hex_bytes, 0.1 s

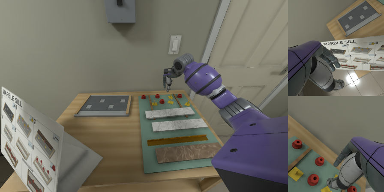R 146 339 555, 0 100 -1, -21 0 98, 21, tips 15 19 124, 15 66 126, 6 44 74, -10 40 66. L -498 43 135, 3 91 -42, 7 -42 -90, 30, tips 15 -24 125, 23 -69 125, 6 -69 125, -10 -40 66. Base. Head -33 36. Camera 467, 0 59 81, 100 0 0

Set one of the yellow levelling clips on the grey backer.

71D8728917FB80486CDF88017F17FF800800800800800800800800800800800800800800800B0D800800800800800800800800800800800800800800800800800
